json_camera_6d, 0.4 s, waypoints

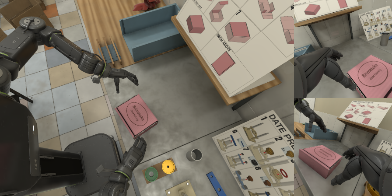R -61 205 674, -3 -14 99, 66 -75 -9, 76, tips 13 -5 105, 18 84 105, 3 83 105, -11 84 103, -23 82 89. L -94 -50 749, 31 70 64, -92 40 0, 81, tips 12 10 103, 18 -89 104, 3 -89 105, -10 -90 102, -24 -88 86. Base. Camera 1641, -2 -40 -92
{"right": {"position": [-0.061, 0.205, 0.674], "rotation": [-0.752, -0.649, -0.112, 0.658, -0.747, -0.090], "gripper": 0.076, "thumb": [0.013, -0.005, 0.105], "index": [0.018, 0.084, 0.105], "middle": [0.003, 0.083, 0.105], "ring": [-0.011, 0.084, 0.103], "little": [-0.023, 0.082, 0.089]}, "left": {"position": [-0.094, -0.050, 0.749], "rotation": [0.249, 0.589, -0.769, -0.919, 0.395, 0.005], "gripper": 0.081, "thumb": [0.012, 0.010, 0.103], "index": [0.018, -0.089, 0.104], "middle": [0.003, -0.089, 0.105], "ring": [-0.010, -0.090, 0.102], "little": [-0.024, -0.088, 0.086]}, "base": [0.000, 0.000, 0.000]}

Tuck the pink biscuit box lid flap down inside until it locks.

{"right": {"position": [-0.061, 0.205, 0.674], "rotation": [-0.752, -0.650, -0.112, 0.659, -0.747, -0.090], "gripper": 0.076, "thumb": [0.013, -0.005, 0.105], "index": [0.017, 0.083, 0.105], "middle": [0.003, 0.083, 0.105], "ring": [-0.011, 0.083, 0.102], "little": [-0.023, 0.084, 0.088]}, "left": {"position": [-0.125, -0.079, 0.749], "rotation": [0.142, 0.627, -0.766, -0.891, 0.418, 0.178], "gripper": 0.081, "thumb": [0.012, 0.010, 0.103], "index": [0.017, -0.088, 0.105], "middle": [0.003, -0.089, 0.105], "ring": [-0.010, -0.090, 0.102], "little": [-0.023, -0.088, 0.086]}, "base": [0.000, 0.000, 0.000]}
